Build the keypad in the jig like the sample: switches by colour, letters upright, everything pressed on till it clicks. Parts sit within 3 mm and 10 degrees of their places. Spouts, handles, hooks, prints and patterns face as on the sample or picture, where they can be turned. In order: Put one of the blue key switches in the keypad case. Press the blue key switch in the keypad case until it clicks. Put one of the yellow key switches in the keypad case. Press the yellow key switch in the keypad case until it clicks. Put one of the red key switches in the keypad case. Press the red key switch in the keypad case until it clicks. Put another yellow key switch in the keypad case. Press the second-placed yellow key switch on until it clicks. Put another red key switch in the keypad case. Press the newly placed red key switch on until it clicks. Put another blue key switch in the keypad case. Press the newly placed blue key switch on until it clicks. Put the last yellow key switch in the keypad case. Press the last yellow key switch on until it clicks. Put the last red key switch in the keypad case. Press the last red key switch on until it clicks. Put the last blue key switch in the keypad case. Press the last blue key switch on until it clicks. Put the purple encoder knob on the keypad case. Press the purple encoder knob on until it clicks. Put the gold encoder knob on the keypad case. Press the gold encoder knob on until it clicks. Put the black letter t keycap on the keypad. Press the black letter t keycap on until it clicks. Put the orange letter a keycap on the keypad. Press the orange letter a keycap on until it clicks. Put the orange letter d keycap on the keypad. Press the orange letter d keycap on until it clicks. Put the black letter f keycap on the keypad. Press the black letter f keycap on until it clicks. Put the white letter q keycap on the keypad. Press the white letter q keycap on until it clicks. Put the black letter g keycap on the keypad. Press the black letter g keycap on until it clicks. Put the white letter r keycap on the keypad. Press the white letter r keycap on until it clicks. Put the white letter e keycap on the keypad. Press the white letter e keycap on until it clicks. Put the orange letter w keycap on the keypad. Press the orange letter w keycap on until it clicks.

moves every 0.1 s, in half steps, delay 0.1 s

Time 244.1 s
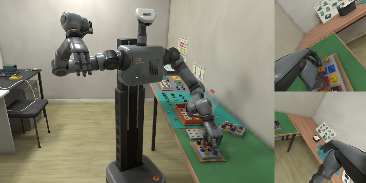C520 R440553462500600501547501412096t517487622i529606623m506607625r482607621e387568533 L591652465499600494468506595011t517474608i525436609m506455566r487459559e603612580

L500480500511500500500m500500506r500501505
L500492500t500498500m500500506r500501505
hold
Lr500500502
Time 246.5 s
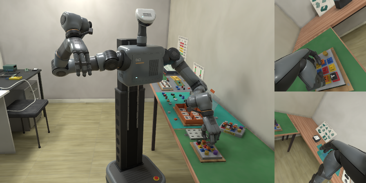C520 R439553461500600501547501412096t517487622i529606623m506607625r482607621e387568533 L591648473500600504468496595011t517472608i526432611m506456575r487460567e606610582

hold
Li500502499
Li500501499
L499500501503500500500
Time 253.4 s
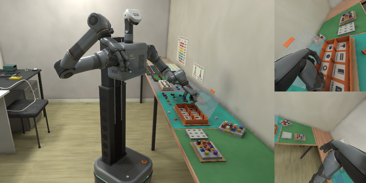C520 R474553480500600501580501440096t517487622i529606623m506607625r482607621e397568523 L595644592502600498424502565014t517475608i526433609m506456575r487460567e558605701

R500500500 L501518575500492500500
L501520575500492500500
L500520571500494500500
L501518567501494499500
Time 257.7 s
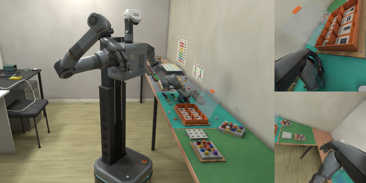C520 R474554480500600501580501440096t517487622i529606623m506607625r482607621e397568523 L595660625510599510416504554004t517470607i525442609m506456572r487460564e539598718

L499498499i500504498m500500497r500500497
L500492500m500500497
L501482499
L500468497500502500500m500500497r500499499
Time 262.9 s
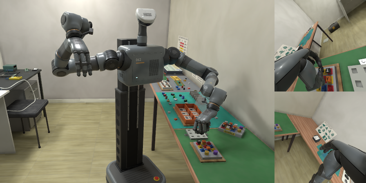C520 R440554461500600501547501412096t517487622i529606623m506607625r482607621e388568532 L584641479504599486584504554004t517470607i525443609m506456565r487458558e623588585

L520524468500540500500
L517524468500538500500
L512524478500526500500
L506520489500514500500
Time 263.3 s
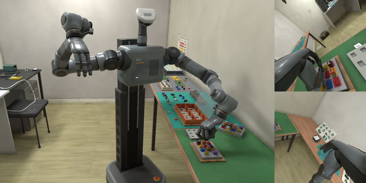C520 R440554461500600501547501412096t517487622i529606623m506607625r482607621e388568532 L588646472500599486596504528004t517470607i525443609m506456565r487458558e618589572

L503514497500506500500
L501508501
hold
L500502500
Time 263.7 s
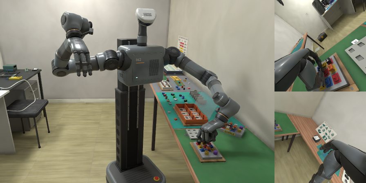C520 R440554461500600501547501412096t517487622i529606623m506607625r482607621e388568532 L588649472499599486597505524004t517470607i525443609m506456565r487458558e616590569

hold
L500500500
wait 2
L500504500500498500500
L500508500500496500500
L500512500500496500500
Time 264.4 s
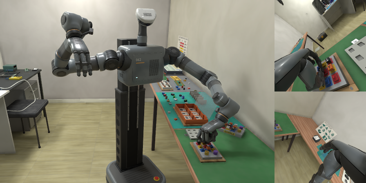C520 R440554461500600501547501412096t517487622i529606623m506607625r482607621e388568532 L589649472499599486597504525004t517470607i525443609m506456565r487458558e616590569

L500514500
L500512500500498500500
L499508501t502496499i500505497m500499500
L499504501
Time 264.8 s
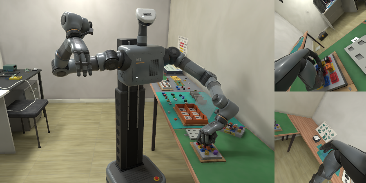C520 R440554461500600501547501412096t517487622i529606623m506607625r482607621e388568532 L589652472499599486596504527004t517470607i525443609m506456565r487458558e615591569

hold
hold
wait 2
Lt500498500i500502499
L500500500501500499500t499500500i500501500
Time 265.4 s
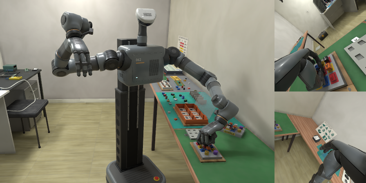C520 R440554461500600501547501412096t517487622i529606623m506607625r482607621e388568532 L588652472500599486596504528005t518470608i525443609m506455565r487458558e615591569

Lt500501500i500499500
L500500500500500500500t500502500i500498500
Lt500503500i500497500
Lt500504500i500497500
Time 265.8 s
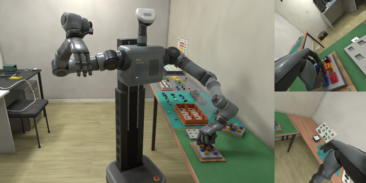C520 R440554461500600501547501412096t517487622i529606623m506607625r482607621e388568532 L588652472500599486596504528006t517471608i525442609m506455565r487458558e615591569

L500500500499500499500t500502500i500495500m500501502r500501502
L500500500500500497500t500499500m500501505r500501505
L500498500500500497500t500497500m500500506r500501506
L500492500502500496500m500500506r500501505
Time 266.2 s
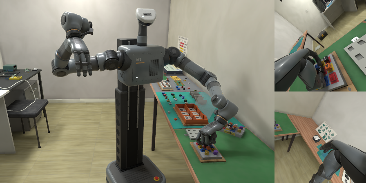C520 R440554461500600501547501412096t517487622i529606623m506607625r482607621e388568532 L588652472501599486596503528011t517474608i525437609m506456567r487459560e615591569

L500484500505500493500m500500505r500501504
L504476499509500489500
L523480501513498488500m500500502
L542488502513498488500
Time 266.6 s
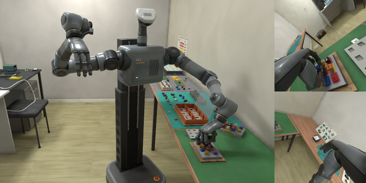C520 R440554461500600501547501412096t517487622i529606623m506607625r482607621e388568532 L589649472506599490596497527009t517472608i525436609m506456574r487460566e616589568

L540498502512500486500
L528504501512500486500
L514508501510498491500
L503514500506498495500
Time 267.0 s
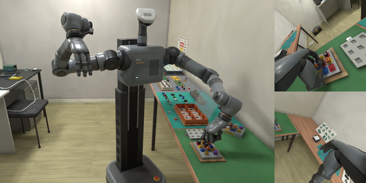C520 R440554461500600501547501412096t517487622i529606623m506607625r482607621e388568532 L597648472516599499595485527009t517472608i525436609m506456575r487460566e615585564

L499522499
L500530500
L501538501501500499500
L504544502
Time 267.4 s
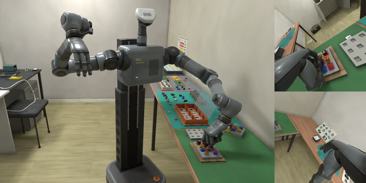C520 R440553461500600501547500412096t517487622i529606623m506607625r482607621e388568532 L597650472518598501594483528008t517472608i525438607m506456575r487460566e614586562

L508544503i500496503
L510538505i500494505
L511520503i500492506
L511502503503500494500i500491507e508490503
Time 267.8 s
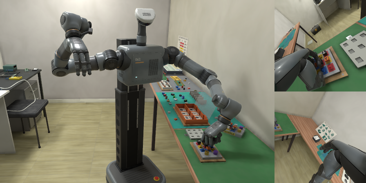C520 R439553462500600500547500412096t517487622i529606623m506607625r482607621e388568532 L596651472516599501595484528006t517471608i525441605m506456575r487460566e613587561

L508492503500500500500i500492506
L503486500500500508500i500494504
L499484493498500518500i500496501
L498488483498500524500i500501498
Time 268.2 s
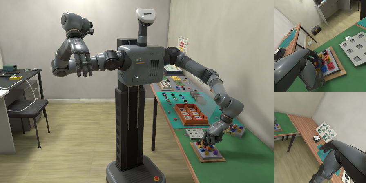C520 R441554461500600501547501412096t517487622i529606623m506607625r482607621e388568532 L598649472514599502595487528011t517472608i526433612m506456575r487460566e614585562

L499496487499500517500i500504497
hold
hold
Li500501499
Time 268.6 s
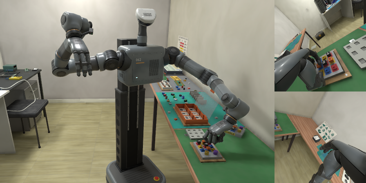C520 R440554461500600501547501412096t517487622i529606623m506607625r482607621e388568532 L597648470502600501596498528010t517472608i526435610m506456575r487460566e612586560

hold
hold
L496496504499494501500t500503500i500497500
L490488512497486500500
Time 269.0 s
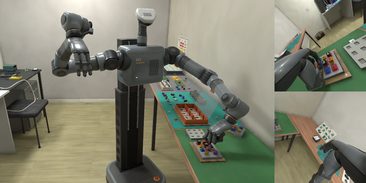C520 R440554461500600501547501412096t517487622i529606623m506607625r482607621e388568532 L597648470502600500596498528009t517472608i526436609m506456575r487460566e613586561

L479480527494470500500t500503500i500497500
L464474541493456501500
L455472552492446500500
L450474554490442498500
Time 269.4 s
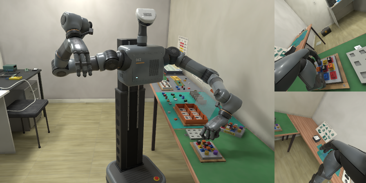C520 R440554461500600501547501412096t517487622i529606623m506607625r482607621e388568532 L592644475502600498588499548013t517475608i526433609m506456575r487460566e619587573

L448482553492446500500e523492585
L453486546493452501500
L465492532494464500500
L479496519497478500500
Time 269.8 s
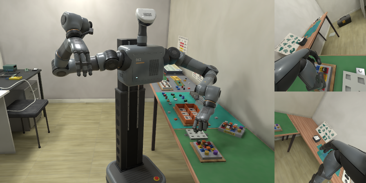C520 R440554461500600501547501412096t517487622i529606623m506607625r482607621e388568532 L582640486505600493562503579014t517475608i526432609m506456575r487460566e625586592

L491498508500490500500
hold
L500500500500500500500
hold
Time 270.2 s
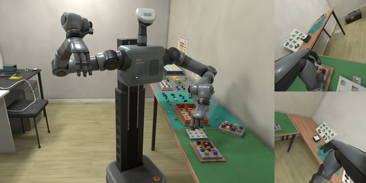C520 R440554461500600501547501412096t517487622i529606623m506607625r482607621e388568532 L579639489506599492553503585014t517475608i526432609m506456575r487460566e624588596

hold
B495500498
B486500493
B476500487
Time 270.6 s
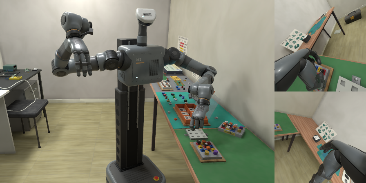C520 R440554462500600501547501412096t517487622i529606623m506607625r482607621e388568533 L579640490506599492554503584014t517475608i526432609m506456575r487460566e624588596

B467501481
B458501477
R495498507 L497498503 B450501474
B444501472
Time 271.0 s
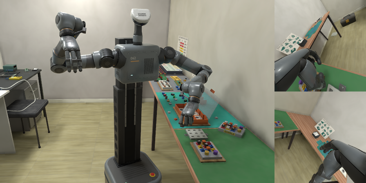C520 R422554484500600501541501409096t517487622i529606623m506607625r482607621e375568559 L563639501506599492559503580014t517475608i526432609m506456575r487460566e615588605

B440502468
L499498501 B436502466
B434502466
B432502466
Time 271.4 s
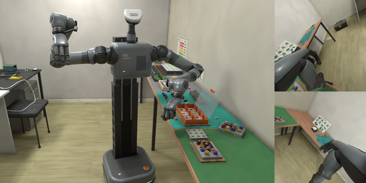C520 R402554513500600501532501405096t517487622i529606623m506607625r482607621e364568587 L543639518505599491566503575014t517475608i526432609m506456575r487460566e607588614

B433502465
B436502467
R501500499 B439502469
B444502471
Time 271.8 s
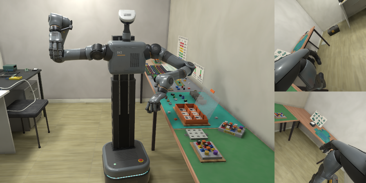C520 R381553550500600501522500403096t517487622i529606623m506607625r482607621e351568627 L523639540504599490574503567014t517475608i526432609m506456575r487460566e596588629

B450502474
B458501479
L503502497 B466501485
R505502490 L504502496 B475501489
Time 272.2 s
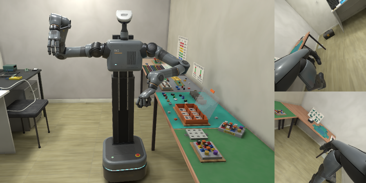C520 R369553578500600500515500401096t517487622i529606623m506607625r482607621e345568660 L510639557504599490579503562014t517475608i526432609m506456575r487460566e589588641

B485500493
R502502493
B500500506
B501500518
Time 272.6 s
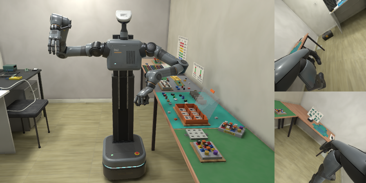C520 R367554584500600500514500401096t517487622i529606623m506607625r482607621e343568669 L508639562503599490579503561014t517475608i526432609m506456575r487460566e587588646

L501502499 B500500531
R504498502 L503500503 B500500543
B500500553
L504500502 B500500562
